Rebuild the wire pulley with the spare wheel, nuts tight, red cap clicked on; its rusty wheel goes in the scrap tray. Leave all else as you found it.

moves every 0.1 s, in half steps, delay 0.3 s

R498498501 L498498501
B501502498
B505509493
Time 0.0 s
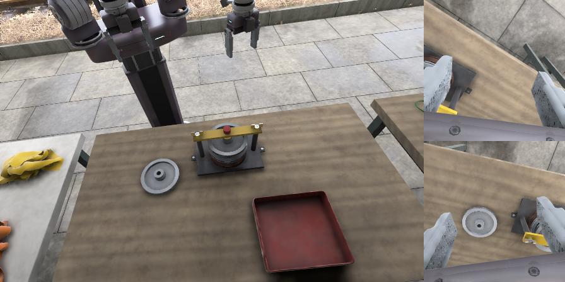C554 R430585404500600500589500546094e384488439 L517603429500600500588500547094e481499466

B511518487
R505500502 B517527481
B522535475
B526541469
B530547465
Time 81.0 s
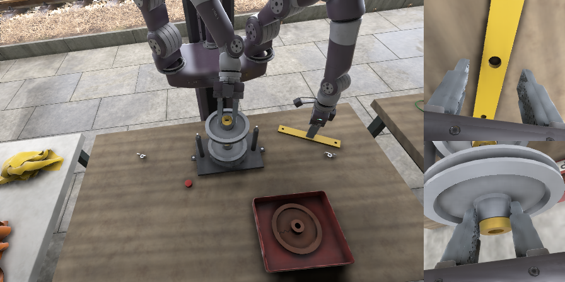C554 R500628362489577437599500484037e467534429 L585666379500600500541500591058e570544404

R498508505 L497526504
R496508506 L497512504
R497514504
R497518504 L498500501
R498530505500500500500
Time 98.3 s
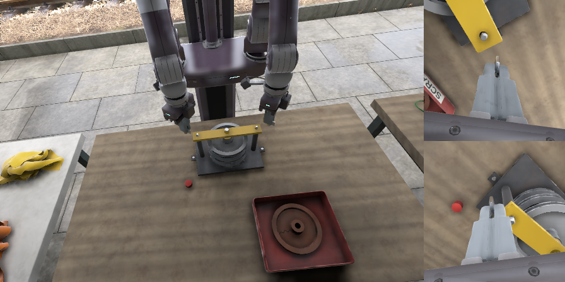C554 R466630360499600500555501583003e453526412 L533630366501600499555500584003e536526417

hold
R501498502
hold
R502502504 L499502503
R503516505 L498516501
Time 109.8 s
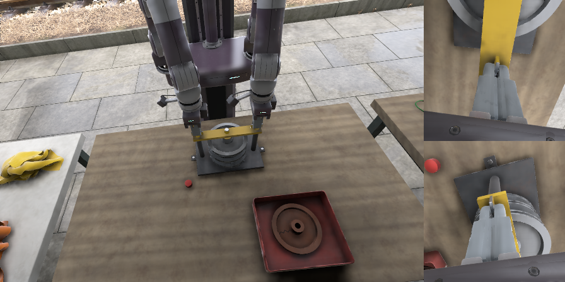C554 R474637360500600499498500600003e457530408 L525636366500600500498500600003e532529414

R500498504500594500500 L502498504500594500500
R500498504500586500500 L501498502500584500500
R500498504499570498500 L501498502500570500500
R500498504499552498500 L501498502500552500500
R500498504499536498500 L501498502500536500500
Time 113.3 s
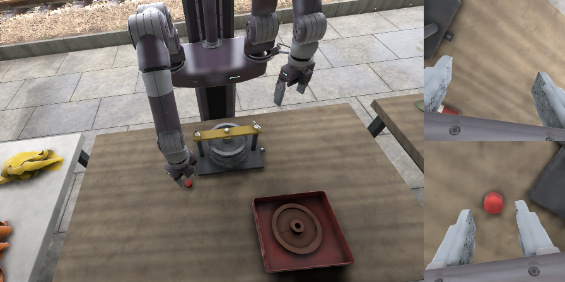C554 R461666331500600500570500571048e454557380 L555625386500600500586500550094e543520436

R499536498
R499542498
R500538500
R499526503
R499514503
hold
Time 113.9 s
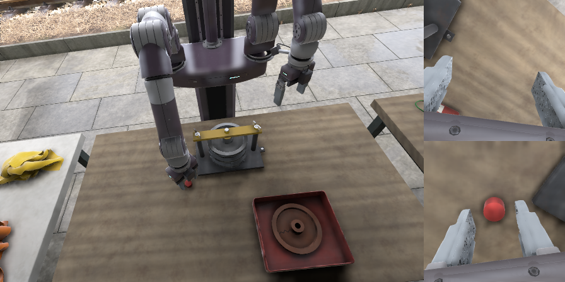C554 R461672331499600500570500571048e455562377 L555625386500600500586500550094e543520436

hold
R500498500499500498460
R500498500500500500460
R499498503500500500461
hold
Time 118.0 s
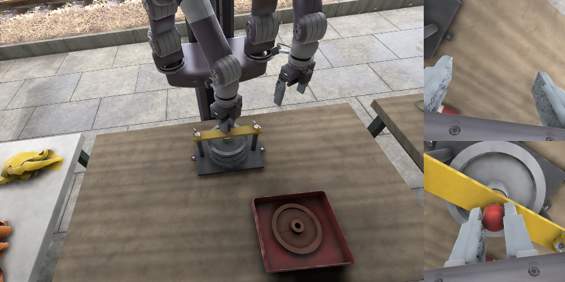C554 R500637363500600500571500570025e470534408 L555624386500600500586500550094e543520436

R499518503
R499522503
R501522502
hold
L501500497
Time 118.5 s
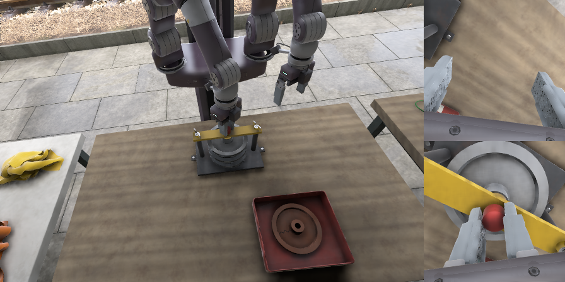C554 R500639363500600499571500570025e471535407 L555624387500600499586500550094e543520436

hold
R499518503
R499510503
R499504503501498502523
R499502503
hold
R499496503
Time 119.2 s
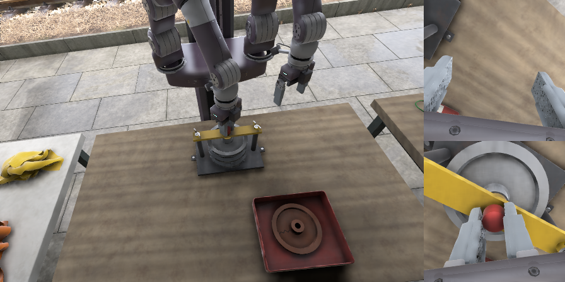C554 R500639363500600499571500570025e471535407 L555625387500600500586500550094e543520436

R499494503
R499486503
R498478501
R498468501
R496460504500500500540
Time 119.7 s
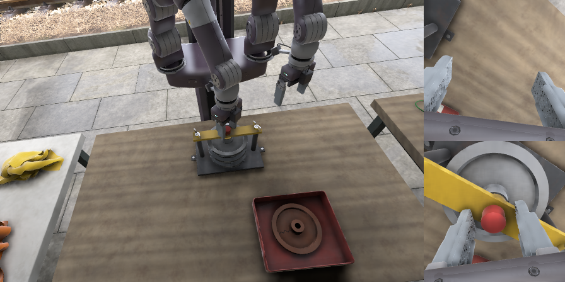C554 R500640363499600500570501571048e471535407 L555625386500600500586500550094e543520436

R486452516500500500540
R474444529500500500531
R457438544
R443438555
R443448557
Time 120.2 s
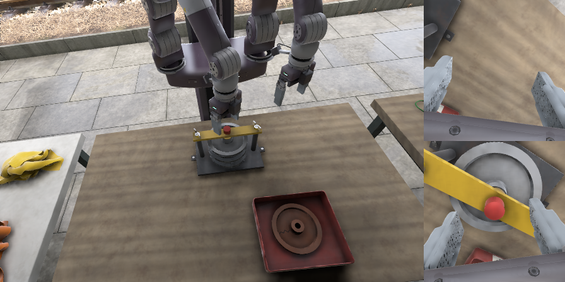C554 R500632364499600500570501571078e468531411 L555625386500600500586500550094e543520436

R452460548
R464472536
R476482523
R488492512
hold
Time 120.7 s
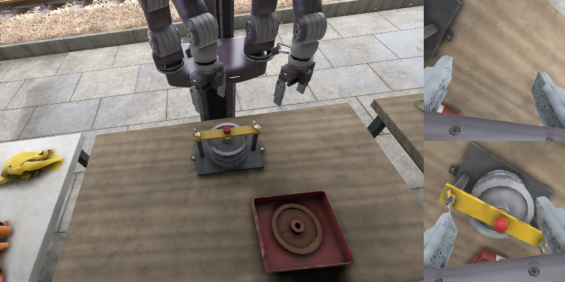C554 R486616377500600499570501571093e455521428 L555624386500600500586500550094e543520436

hold
R498498501
hold
hold
hold
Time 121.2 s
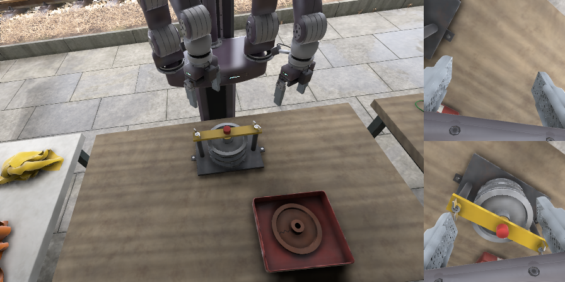C554 R483613380499600499570501571093e453520432 L555625386500600500586500550094e543520436

L498500501
hold
hold
hold
hold
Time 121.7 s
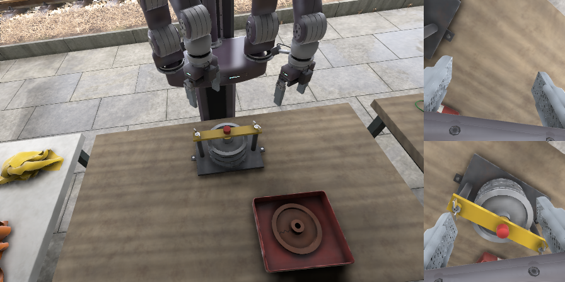C554 R483613380499600500570501571093e453520432 L555625386500600500586500550094e543520436

hold
hold
hold
hold
hold
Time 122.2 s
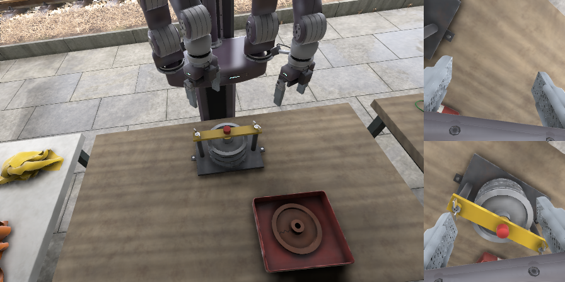C554 R483613380499600500570501571093e453520432 L555625386500600500586500550094e543520436

done
